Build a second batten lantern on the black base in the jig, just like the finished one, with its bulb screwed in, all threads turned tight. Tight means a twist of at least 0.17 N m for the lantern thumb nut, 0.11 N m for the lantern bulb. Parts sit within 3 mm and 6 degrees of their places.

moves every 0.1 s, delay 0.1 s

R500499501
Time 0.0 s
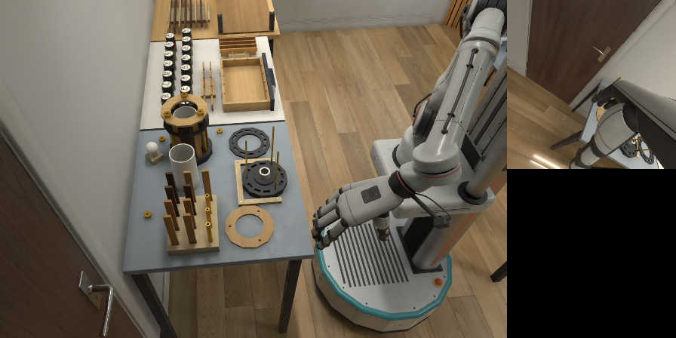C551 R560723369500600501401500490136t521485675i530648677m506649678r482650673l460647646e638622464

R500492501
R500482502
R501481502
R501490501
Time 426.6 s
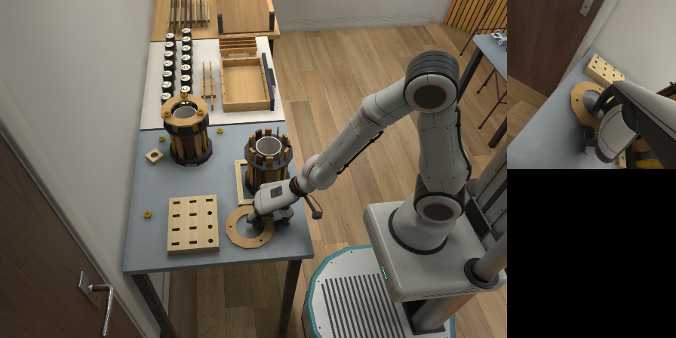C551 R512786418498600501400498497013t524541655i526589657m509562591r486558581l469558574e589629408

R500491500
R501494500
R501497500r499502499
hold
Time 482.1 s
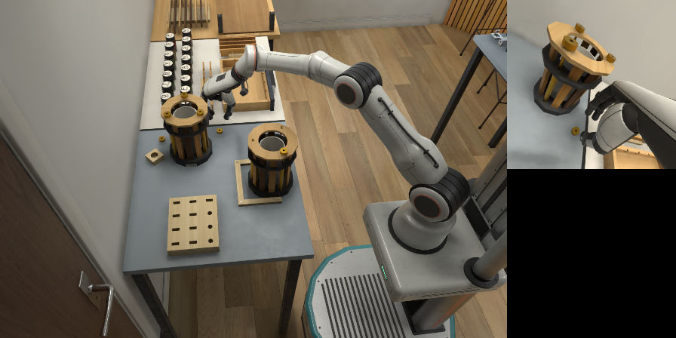C551 R465765527499600500402499518038t521536677i534596678m509596678r486557594l470555584e567669454

R501517499
R501506499
hold
hold
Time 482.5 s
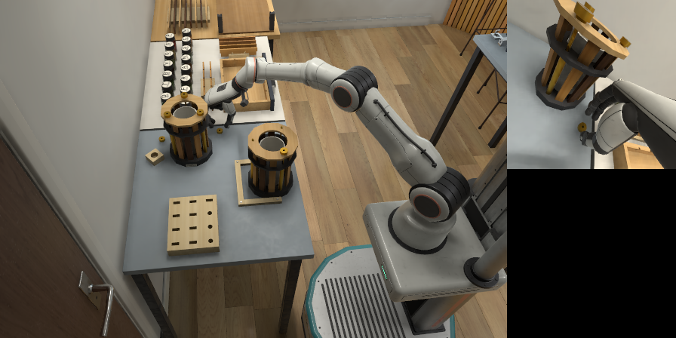C551 R465774527499600501402499518038t521536677i534596678m509596678r486557594l470555584e566672455

hold
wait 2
R502498498
hold
hold
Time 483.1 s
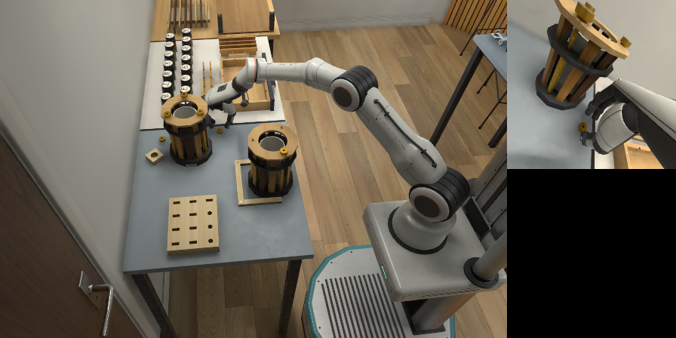C551 R465774527499600501402498518038t521536677i534596678m509596678r486557594l470555584e566671455

hold
R501507499
R501514499
R501516499
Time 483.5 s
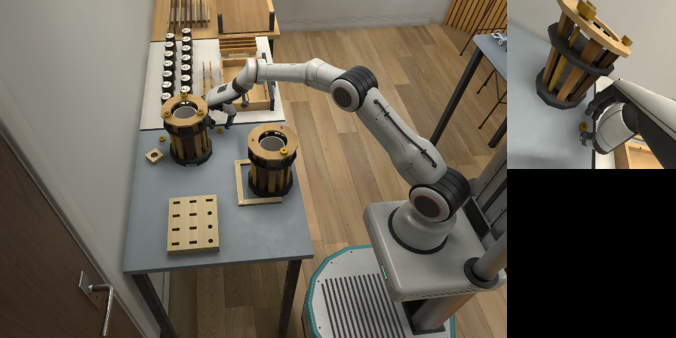C551 R465776527499600501402499518038t521536677i534596678m509596678r486557594l470555584e566672455

R501510499500500500500
R502506499
R501504499
hold
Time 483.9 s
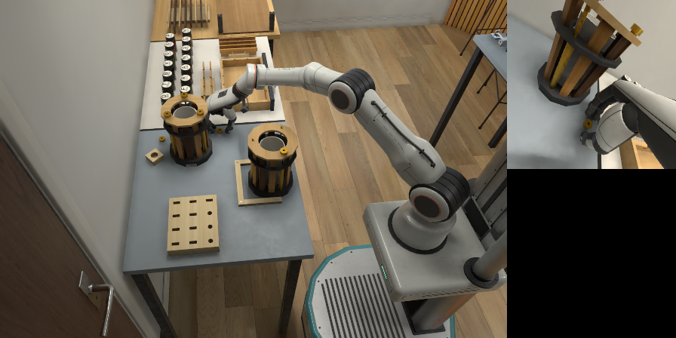C551 R466781526499600500402499518038t521536677i534596678m509596678r486557594l470555584e565674456

hold
Rt500504500i500498500m500497500
R501499499t500506500i500496500m500495500
Rt500506500i500496500
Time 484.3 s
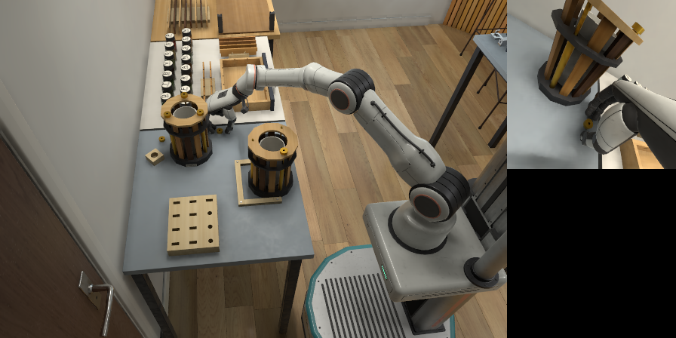C551 R465781526499600500402499518036t521538677i534595678m509594678r486557594l470555584e565675456

Rt500505500i500495500m500495500
Rt500504500i500495500m500495500
Rt500504500i500495500m500495500
Rt500504500i500495500m500495500
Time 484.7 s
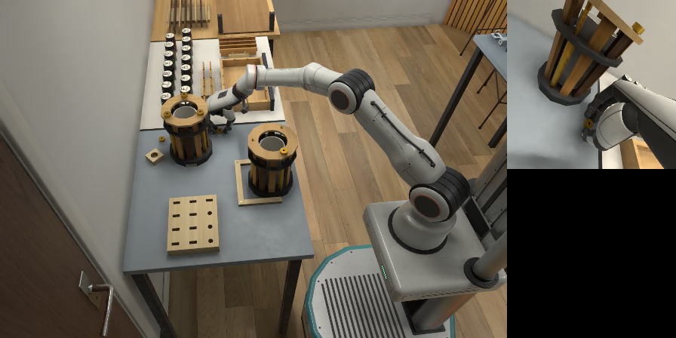C551 R465781526499600500402499518024t521544677i534590678m509589678r486557594l470555584e565675456

Rt500505500i500495500m500495500
Rt500505500i500495500m500495500
Rt500500499i500495500m500500499
Rt500503499i500499500m500498499
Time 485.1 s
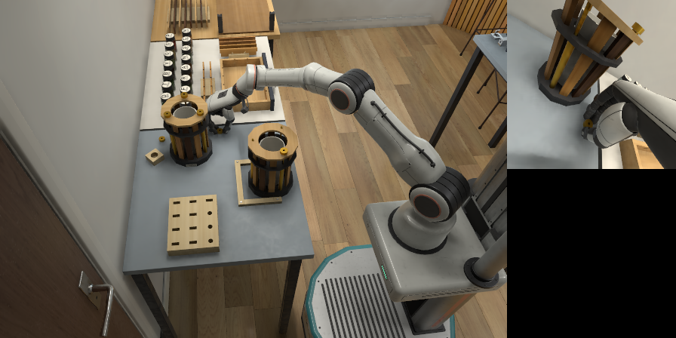C551 R465781526499600500402499518016t522547677i534584678m509585679r486557594l470555584e565675456

Rt500508498i499498499m500496498r500500499l500500499
Rt501513497i499497498m500494498r500500496l501500496
Rt501511497
Rr500500496l501501496
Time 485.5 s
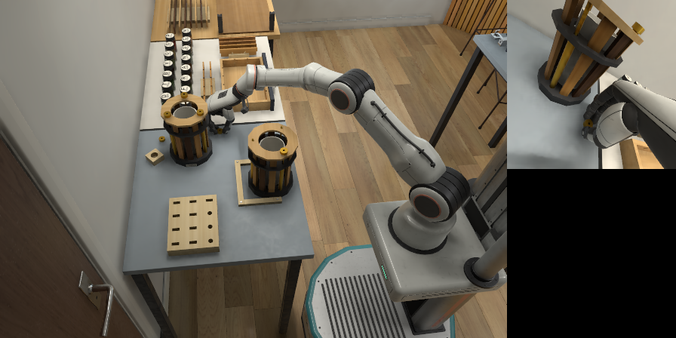C551 R465782526499600500402499518015t522548677i534584678m509584678r486557591l470555582e565675456

Rr500500496l501501496
Rr500500496
Rr500501496l500501497
Rr500501496l500501497
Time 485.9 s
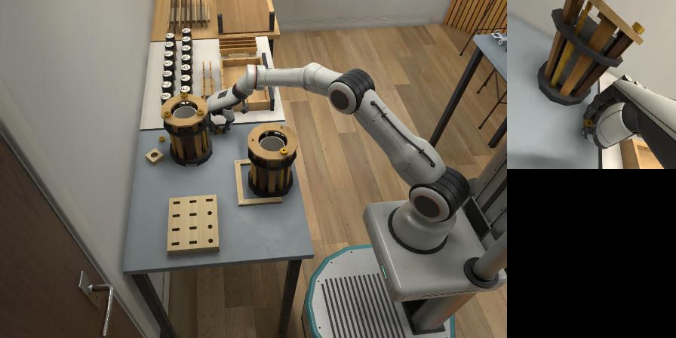C551 R465782526499600500402499518014t522548677i534584678m509584678r486557586l470557578e565675456

R501495500
R501475500r499501496l500501497
R501452500
R501441499t500510498i499495499r499502498l500501498
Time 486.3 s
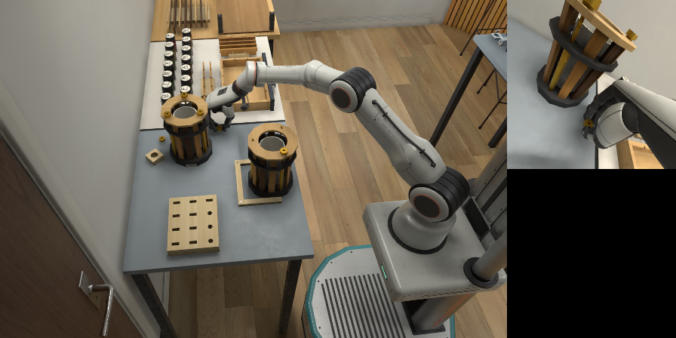C551 R465778527499600500402499518014t522548677i534584678m509584678r486558583l470558575e565673455

R502442499t500511497m500494498r500502498l500501498
R502442498t501512496i499494498m500493497
R502442496500498500500t501513496r500502499
R505444490500495500500
